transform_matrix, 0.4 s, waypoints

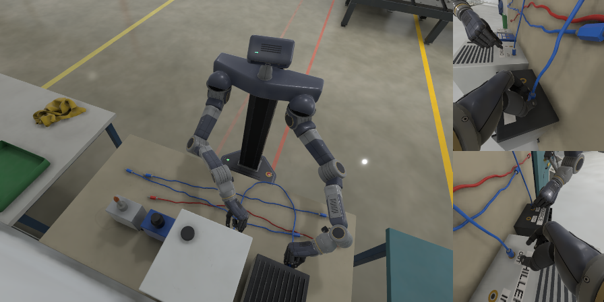R 663 105 116, 70 0 -72, 0 100 0, 15, tips 15 25 125, 15 68 125, 6 43 74, -10 40 66, -22 39 60. L 695 361 61, 71 -4 -71, 5 100 -1, 1, tips 20 -37 124, 16 -60 126, 7 -45 63, -10 -43 56, -22 -42 51. Base. Camera 945 148 1058, -55 -19 -81, -37 93 4
right matrix: -0.717 0.000 0.697 0.663 0.000 1.000 0.001 0.105 -0.697 0.001 -0.717 0.116; gripper: 0.015; thumb: 0.015 0.025 0.125; index: 0.015 0.068 0.125; middle: 0.006 0.043 0.074; ring: -0.010 0.040 0.066; little: -0.022 0.039 0.060
left matrix: -0.706 0.050 0.706 0.695 0.031 0.999 -0.039 0.361 -0.707 -0.005 -0.707 0.061; gripper: 0.001; thumb: 0.020 -0.037 0.124; index: 0.016 -0.060 0.126; middle: 0.007 -0.045 0.063; ring: -0.010 -0.043 0.056; little: -0.022 -0.042 0.051
base: 0.000 0.000 0.000

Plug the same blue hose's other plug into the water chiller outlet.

right matrix: -0.719 -0.001 0.695 0.665 0.000 1.000 0.001 0.105 -0.695 0.001 -0.719 0.115; middle: 0.006 0.044 0.073; little: -0.021 0.039 0.059
left matrix: -0.697 0.039 0.716 0.708 0.025 0.999 -0.030 0.363 -0.716 -0.003 -0.698 0.062; gripper: 0.000; thumb: 0.019 -0.068 0.108; index: 0.023 -0.022 0.105; little: -0.021 -0.041 0.051
